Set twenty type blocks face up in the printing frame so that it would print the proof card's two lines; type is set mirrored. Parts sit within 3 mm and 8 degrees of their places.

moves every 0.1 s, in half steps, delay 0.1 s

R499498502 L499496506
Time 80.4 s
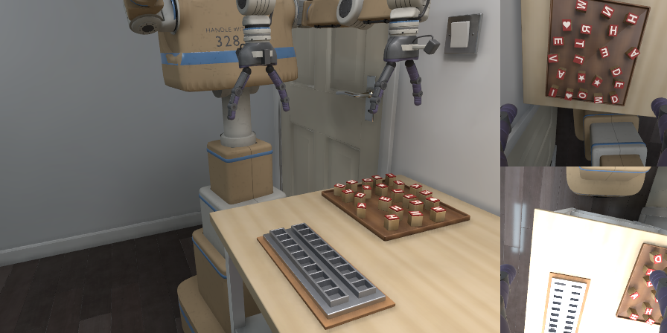C519 R502539454500600500588500548126t500426646i500574647e452444458 L582539455500600500412500452126t500575646i500426647e573483516

B500500498
R498498504 B500500492
L496498507 B500499483
B500498475
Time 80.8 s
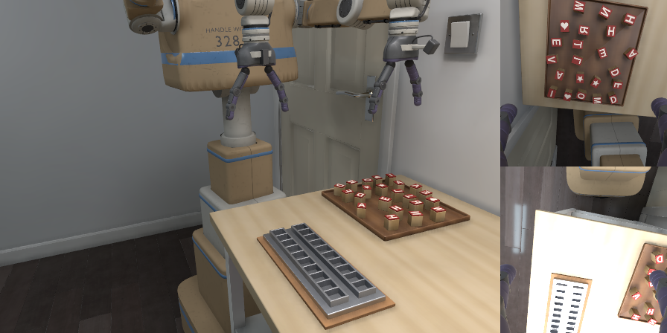C519 R501539454500600500588500547126t500426646i500574647e451444458 L581539453500600500412500453126t500575646i500426647e573483515

B499498467
B499498459
B499498450
B500497445
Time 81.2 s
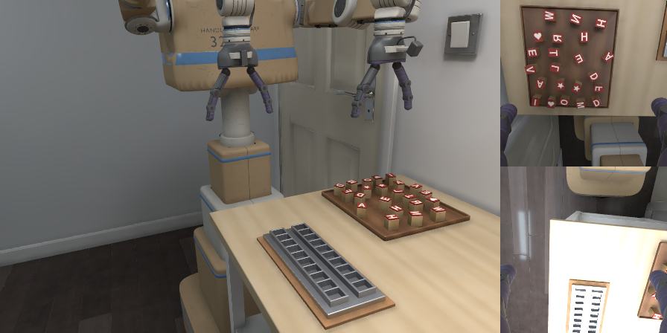C519 R489539453500600500593500537126t500426646i500574647e442444461 L568539443500600500407500463126t500575646i500426647e568483507

B499497438
B499496432
B499496428
B499496422
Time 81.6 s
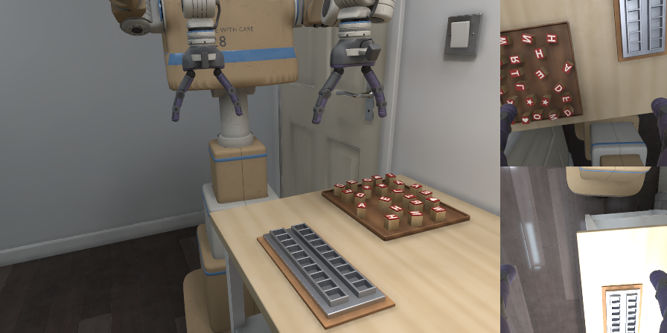C519 R469539453500600500598500520126t500426646i500574647e425444470 L545539429500600500402500481126t500575646i500426647e557483493

B499496420
B499496418
B499496415
B499495413
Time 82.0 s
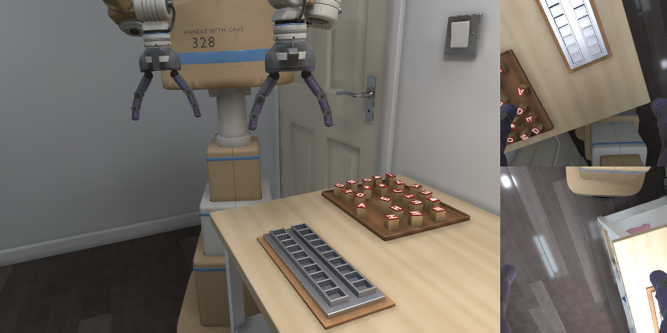C519 R444539459500600500600500496126t500426646i500574647e405444486 L512539418500600500400500504126t500575646i500426647e539483477

B499495414
B498495414
B498496418
B499496420
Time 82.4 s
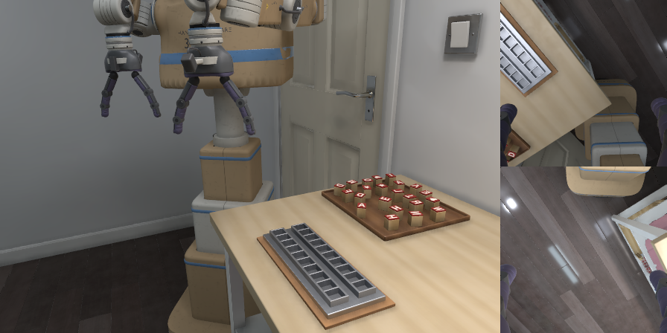C519 R419539472500600500596500471126t500426646i500574647e388444507 L474539415500600500404500529126t500575646i500426647e516483465

B499496424
B499496426
B499497431
B499497439
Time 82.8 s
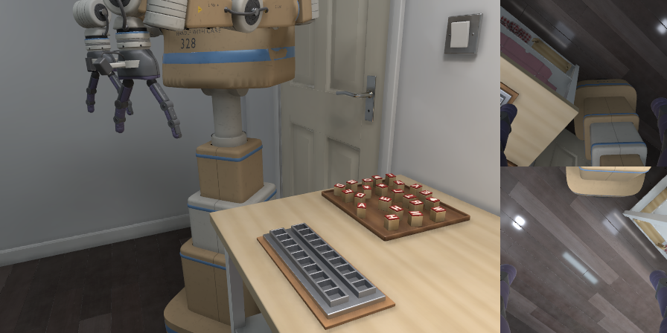C519 R400539488500600500587500451126t500426646i500574647e378444530 L442539421500600500413500550126t500575646i500426647e493483460

L506496505 B499497445
B500497451
B500498458
B499499467
